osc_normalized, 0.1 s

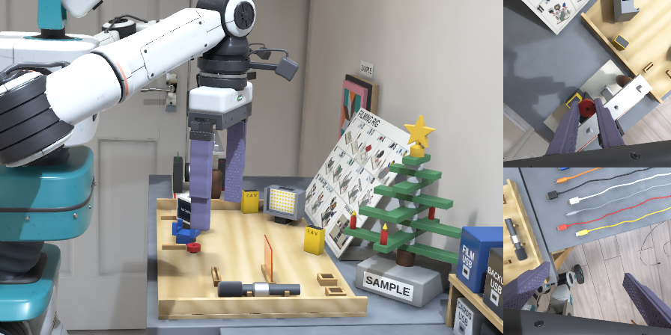R 330 -389 253, 0 0 -100, -42 -91 0, 128. L 473 509 202, 0 -1 -100, -60 -80 0, 27. Base. Camera 219 -1315 535, 16 96 -24, 99 -15 5

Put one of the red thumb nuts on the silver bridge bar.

[0.000, 0.000, 0.000, 0.000, 0.000, 0.000, -1.00, -0.062, 0.153, 0.026, 0.004, -0.003, 0.115, 0.79, 0.000, 0.000, 0.000]
